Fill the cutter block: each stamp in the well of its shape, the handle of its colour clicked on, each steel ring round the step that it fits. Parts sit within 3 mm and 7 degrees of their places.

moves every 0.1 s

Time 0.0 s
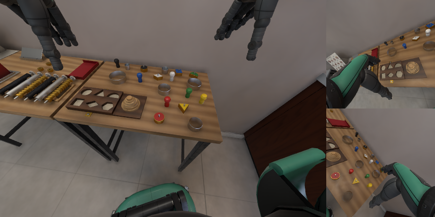C550 R540523325501600500472500596096t515488623i521606624m504606625r487607622l472604602e615520277 L441530316499600500528500404096t515512623i521394624m504394625r487393622l472396602e383511245

hold
B502503497
B506511491
B511521482
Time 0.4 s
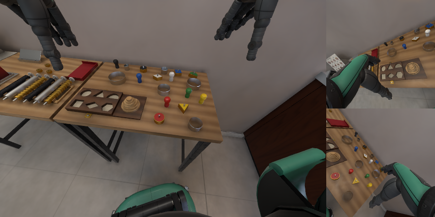C550 R540524325500600500472500596096t515488623i521606624m504606625r487607622l472604602e614520278 L441530316499600500528500404096t515512623i521394624m504394625r487393622l472396602e383511245

L496501501 B517531473
B522540465
B527547459
B530551454
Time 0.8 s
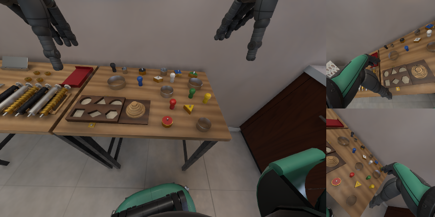C550 R540523325501600500472500596096t515488623i521606624m504606625r487607622l472604602e617520278 L441530316499600500528500404096t515512623i521394624m504394625r487393622l472396602e386511243

B532554451
B532555450
B532555450
B530552453
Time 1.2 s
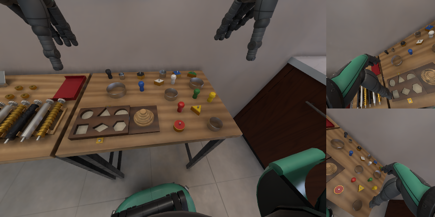C550 R540523325501600500472500596096t515488623i521606624m504606625r487607622l472604602e617520278 L441530316499600500528500404096t515512623i521394624m504394625r487393622l472396602e386511243

B527548457
B524541463
B519533470
B513524479
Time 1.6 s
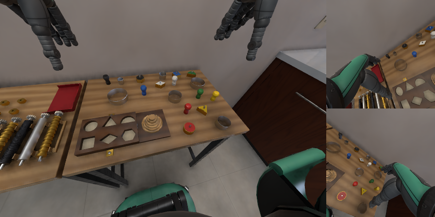C550 R540523325501600500472500596096t515488623i521606624m504606625r487607622l472604602e617520277 L441530316500600500528500404096t515512623i521394624m504394625r487393622l472396602e386511244

B507514488
hold
hold
hold
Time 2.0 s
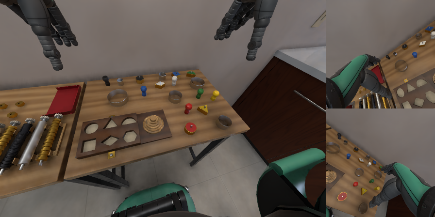C550 R540523325501600500472500596096t515488623i521606624m504606625r487607622l472604602e615520277 L441530316499600500528500404096t515512623i521394624m504394625r487393622l472396602e383511246

hold
hold
hold
hold
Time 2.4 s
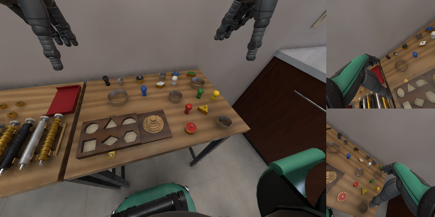C550 R540523325501600500472500596096t515488623i521606624m504606625r487607622l472604602e615520277 L441530316499600500528500404096t515512623i521394624m504394625r487393622l472396602e384511245

hold
hold
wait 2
Ri501500500r500495501
Rm501500500r500472499l501485506
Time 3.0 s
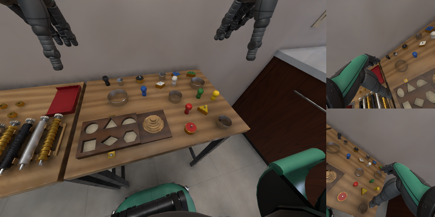C550 R540523325501600500472500596096t515488623i521606624m504606625r487606622l472604602e615520277 L441530316499600500528500404096t515512623i521394624m504394625r487393622l472396602e384511245

Ri502500500m502500500r501440477l505454502
Rr502443452l507438477
Rr505469448l506455454
Rr502494470l504484459
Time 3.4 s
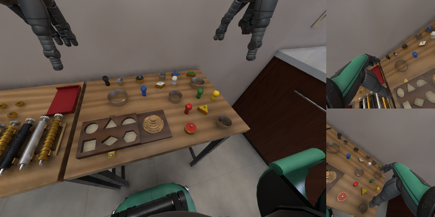C550 R540523325501600500472500596096t515488623i523605624m506606625r490540577l478539581e615520277 L441530316499600500528500404096t515512623i521394624m504394625r487393622l472396602e383511246

Rr500500493l500499480
Rr500500498l501500497
R500500505t500504501i500493501m500496500r500500498l501500497 L494500497
R501501519500501500500t500510501i500487501m500490500 L480500491
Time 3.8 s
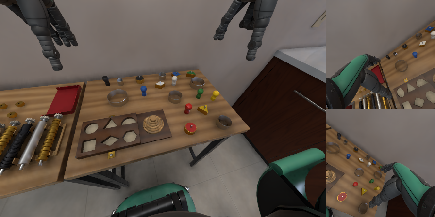C550 R540523326501600500473500596096t515489623i523603625m506605625r490540567l479538562e615520277 L440530315499600500528500404096t515512623i521394624m504394625r487393622l472396602e383511245

R501503533500503500500t500511501i501486501m500488500l500501498 L465501484
R500506543500504500500t500513500i501489500m500488500 L454504480
R501509548500504500500t500512500i500489500m500488500 L450507478
R502513549501504500500t500512500i500489500m501488500 L450508477
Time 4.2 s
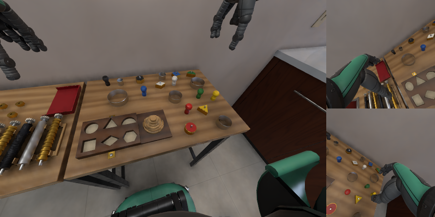C550 R541526343500600499477501597068t515505624i524586626m506590625r490540567l479539560e611519283 L423532307500600500528500404096t515512623i521394624m504394625r487393622l472396602e375518228

R503517548501505500500t500512500i500490500m501488500 L450509476500500500500
R502520547501505499500t500504500i500495500m500495500e488498514 L450509477
R502523545501505499500t500503500i500498500m500495500 L450510477
R502526544501505500500t500503500i500499500 L449510477
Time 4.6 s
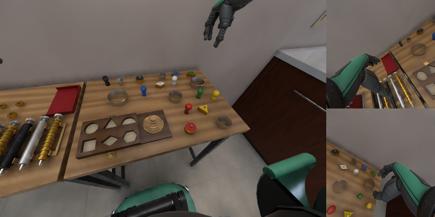C550 R541534363501600499484501599050t515514624i524577626m506579625r490540566l479539560e606519290 L401536296500600500528500404096t515512623i521394624m504394625r487393622l472396602e372525206

R502530542501505500500i500497500r500500499l500500499 L449510477
R503532540501505500500t499500500i500499500l501500500 L450510477
R503534538501505500500t500501500 L450509477e508510466
R503536536501505500500i500501500 L450507477e508510473
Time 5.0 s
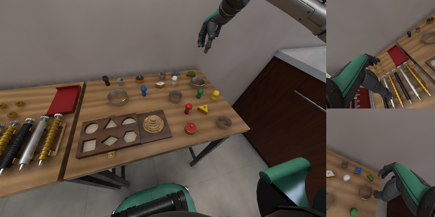C550 R542547381501600499491501600046t515516624i524576626m507577625r490540566l479539559e600522297 L379540286500600500528500404096t515512623i521394624m504394625r487393622l472396602e376530188

R502538535501505500500 L452505478
R502539533501506500500 L458503480
R503541530501507500500 L469502485
R504542528501508500500e484509511 L485500493
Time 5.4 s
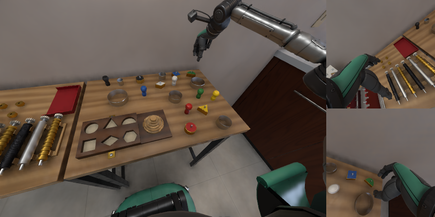C550 R543564395501600499500501600045t515517624i524576626m507577625r490540566l479539560e593526303 L362542277500600500528500404096t515512623i521394624m504394625r487393622l472396602e379532181

R505540525501508500500
R505532518501509500500
R504523510501508500500
R502510504501505500500
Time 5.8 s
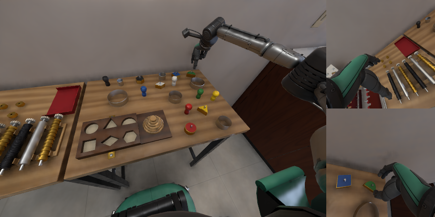C550 R544579403501600499512501599045t515517624i524576626m507577625r490540566l479539560e586530306 L361543277500600500528500404096t515512623i521394624m504394625r487393622l472396602e379532180

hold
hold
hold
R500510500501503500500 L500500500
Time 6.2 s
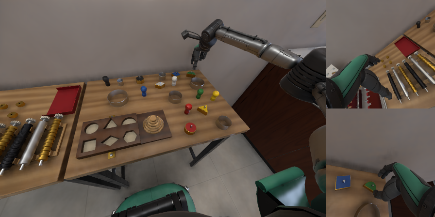C550 R545580404501600500514500599045t515517624i524576626m507577625r490540566l479539560e586530307 L361542277500600500528500404096t515512623i521394624m504394625r487393622l472396602e379532180

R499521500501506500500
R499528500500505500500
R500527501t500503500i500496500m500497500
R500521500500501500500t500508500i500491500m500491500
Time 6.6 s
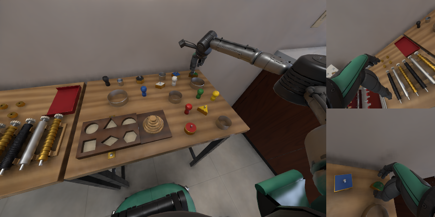C550 R544590404501600500520500598044t515517624i524575626m507576625r490540566l479539560e585534307 L361543277500600500528500404096t515512623i521394624m504394625r487393622l472396602e379532180

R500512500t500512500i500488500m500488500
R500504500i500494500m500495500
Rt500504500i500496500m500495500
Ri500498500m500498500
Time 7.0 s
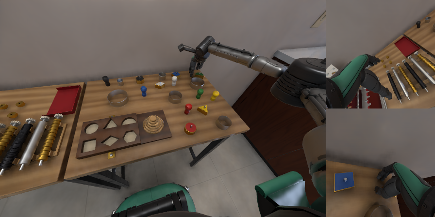C550 R544593404500600500520500598023t515528624i524565626m507566626r490540566l479539560e584536307 L361543277500600500528500404096t515512623i521394624m504394625r487393622l472396602e379532180

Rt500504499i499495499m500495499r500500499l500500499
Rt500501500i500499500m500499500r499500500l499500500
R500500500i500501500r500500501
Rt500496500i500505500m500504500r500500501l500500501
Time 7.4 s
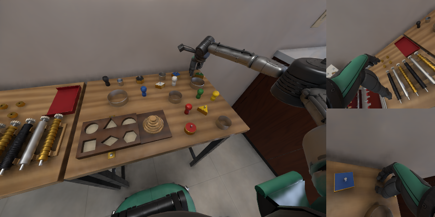C550 R544593404500600500520500598019t515530624i524563626m507563625r490540566l478539559e584536307 L361543277500600500528500404096t515512623i521394624m504394625r487393622l472396602e379532180

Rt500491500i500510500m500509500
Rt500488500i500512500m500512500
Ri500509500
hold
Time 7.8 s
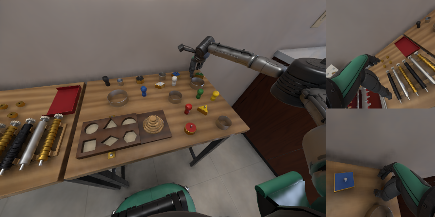C550 R544594404500600500520500598042t515519624i524575626m507575625r490540566l479539560e584536307 L361543277500600500528500404096t515512623i521394624m504394625r487393622l472396602e379532180

hold
hold
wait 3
R501486499e503492499
R501472499e504487498
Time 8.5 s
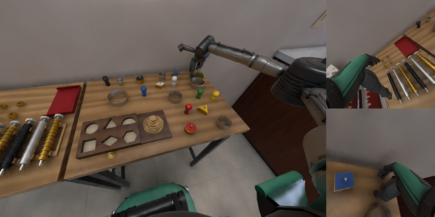C550 R544591404501600500520500598045t515517624i524576625m507576625r490540566l479539560e585534307 L361542277500600500528500404096t515512623i521394624m504394625r487393622l472396602e379532180

R500466499e503487498
R500470498
R500482499
hold
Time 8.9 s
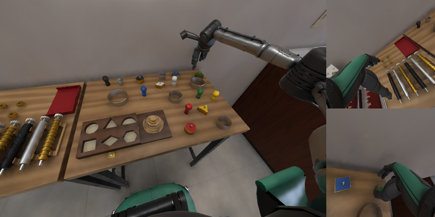C550 R544580403501600500520500598045t515517624i524576625m507576625r490540566l479539560e586530307 L361542277500600500528500404096t515512623i521394624m504394625r487393622l472396602e379532180

hold
hold
R513499499500502500500
R526498498500504500500
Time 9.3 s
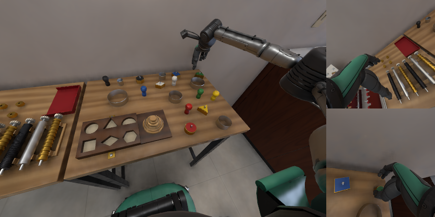C550 R546579403501600500521500598045t515517624i524576625m507576625r490540566l479539560e587530306 L361542277500600500528500404096t515512623i521394624m504394625r487393622l472396602e379532180

R531498497500505501500
R527498497500504501500
R516499498500503500500
hold
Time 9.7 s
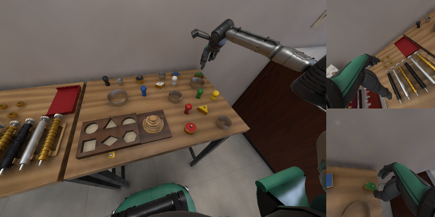C550 R557579403500600500527500596045t515517624i524576625m507576625r490540566l479539560e591530303 L361542277500600500528500404096t515512623i521394624m504394625r487393622l472396602e379532180

hold
hold
R500510500500497500500
R499521501500495500500
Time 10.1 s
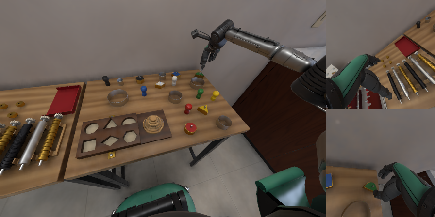C550 R557580403500600500526500597045t515517624i524576625m507576625r490540566l479539560e592531303 L361542277500600500528500404096t515512623i521394624m504394625r487393622l472396602e379532180

R500529501500496500500
R499529500500497500500t500503500i500497500m500497500e499506501
R500522499t500509500i500491500m500491500
R500512500t500509500i500491500m500491500
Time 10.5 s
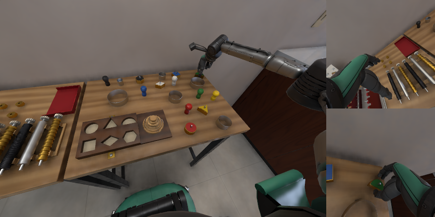C550 R557592403500600500521500598038t515520624i524573626m507573625r490540566l479539560e591534303 L361542277500600500528500404096t515512623i521394624m504394625r487393622l472396602e379532180

R500506500t500505499i500498499m500498499r500500499l500500499
Rt501510498i500496499m500496498r500500497l500500497
Rt501514497i499494499m499494498l501500497
Ri499493499r500500497
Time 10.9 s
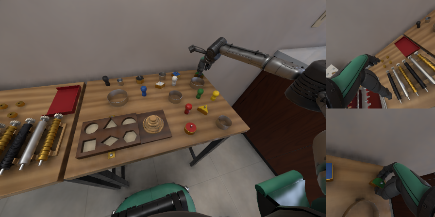C550 R557594403500600500521500598026t515527624i524568625m506568624r490540564l479539557e591535304 L361542277500600500528500404096t515512623i521394624m504394625r487393622l472396602e379532180

Rr500500497l501501497
Rt501512497i499493498m500493498r500500497
R500497499r500500497l500500498
R499487498r500500497l500500498
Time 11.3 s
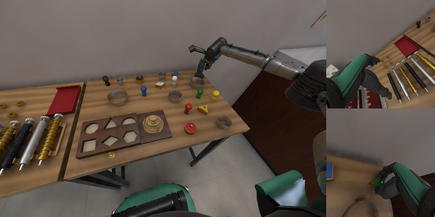C550 R557593403500600500521500598025t515527624i523567625m506567625r490540560l479540555e591534303 L361542277500600500528500404096t515512623i521394624m504394625r487393622l472396602e379532180

R496475496
R486469486500498500500r500501498l500501498
R476468476500496500500
R469475469500495500500
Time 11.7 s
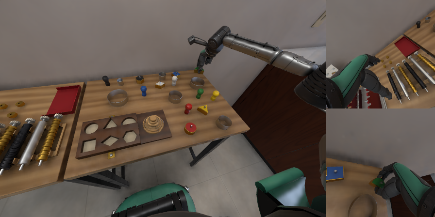C550 R551581397500600500519500598025t515527624i523567625m506567625r490541558l479541552e594531301 L361542277500600500528500404096t515512623i521394624m504394625r487393622l472396602e379532180

R465485465499495500500t500513497r499501499l500501499
R463493464499495500500e505494496
R462497463499494500500
R462499462499494500500i500494499r500501499
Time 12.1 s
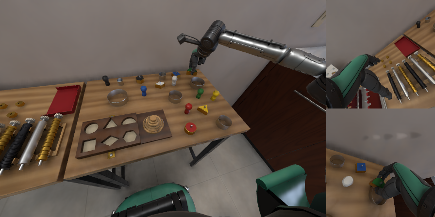C550 R536577381500600500511500599025t515527624i523567625m506567625r490541557l478542551e597529299 L361542277500600500528500404096t515512623i521394624m504394625r487393622l472396602e379532180

R462500462500495500500
R462500463500495500500
R463500463499494500500e492497506
R462500463499494500500e491496507
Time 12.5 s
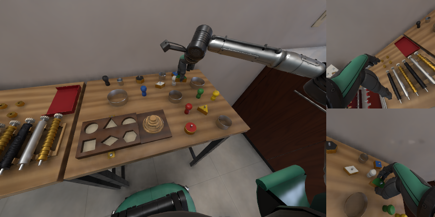C550 R520577365501600501503499600025t515527624i524567625m506567625r490542556l478542551e596529300 L361542277500600500528500404096t515512623i521394624m504394625r487393622l472396602e379532180

R462500463499494501500e489498508
R463500463499494501500e484497510
R463500463499494500500
R463499463500494500500
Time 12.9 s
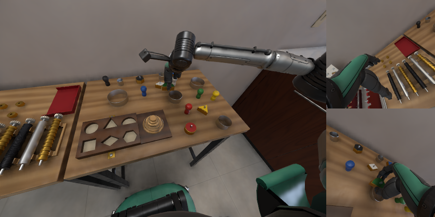C550 R504577349500600500494500600025t515527624i524567625m506567625r490542556l478542551e589528305 L361542277500600500528500404096t515512623i521394624m504394625r487393622l472396602e379532180

R463499463500495500500
R463500463500495500500
R462500463499494500500e468498514
R463500463499494500500e466497513
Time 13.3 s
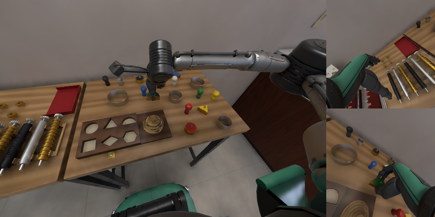C550 R488577332500600501485499599025t515527624i524567625m506567625r490542556l478542551e577527311 L361542277500600500528500404096t515512623i521394624m504394625r487393622l472396602e379532180

R463502463500494500500e463497511
R463505463500494500500e459499509
R465508465500495500500e459502507
R473516473500496500500
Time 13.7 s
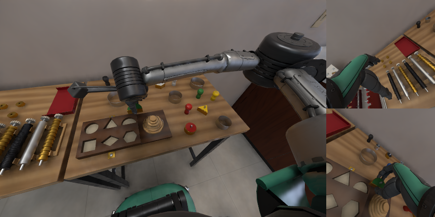C550 R472580316501600501477499597025t515527624i524567625m506567625r490542556l478542551e560527315 L361543277500600500528500404096t515512623i521394624m504394625r487393622l472396602e379532180

R483519482500497500500
R492513491
R498504498
hold
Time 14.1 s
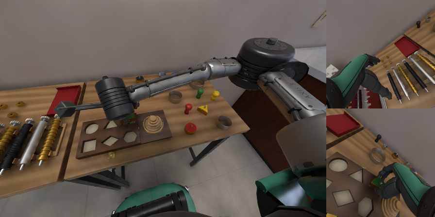C550 R467585311501600501475499597025t515527624i524567625m506567625r490542556l478542551e554530315 L361543277500600500528500404096t515512623i521394624m504394625r487393622l472396602e379532180

hold
R500504500499499501500
R499508501
R500509501
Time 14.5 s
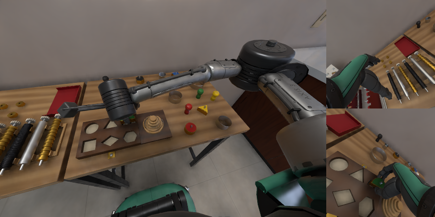C550 R467587312500600500474500597025t515527624i524567625m506567625r490542556l478542551e555531315 L361543277500600500528500404096t515512623i521394624m504394625r487393622l472396602e379532180

R500507501
R500507500
R500507500
hold
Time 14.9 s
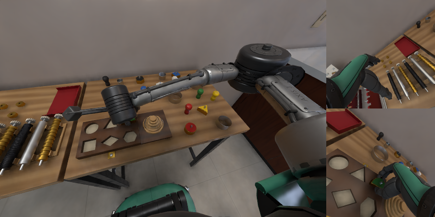C550 R467590312500600500474500597025t515527624i524567625m506567625r490542556l478542551e555533315 L361543277500600500528500404096t515512623i521394624m504394625r487393622l472396602e379532180

R501502500
hold
hold
Rt501507498i499497499m500497499
R501501500t500501500i500500501m500499500
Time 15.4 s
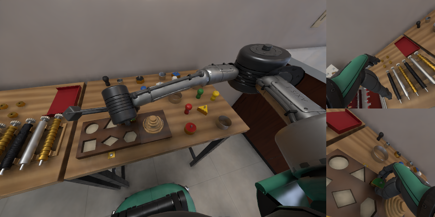C550 R467590312499600500474500597025t515527624i524567625m506568625r490542556l478542551e555533315 L361543277500600500528500404096t515512623i521394624m504394625r487393622l472396602e379532180

Rt500499500i500501500m500501500
Rt500498500i500502500m500502500
Rt500498500i500503500m500502500
R500501500t500497500i500503500m500503500
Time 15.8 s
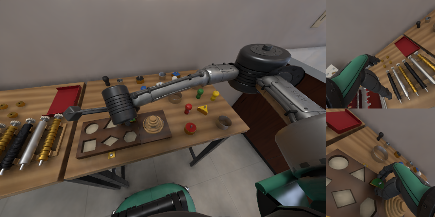C550 R467590312499600500474500597029t515525624i524569625m506570625r490542556l478542551e555533315 L361543277500600500528500404096t515512623i521394624m504394625r487393622l472396602e379532180

Rt500492500i500508500m500506500r500500503l500499501
Rt500491500i500509500r500499504l501498505
Rt500492500i500508500m500504500r500497504l500499504
Rt501494500m500503500r500499505l500499502
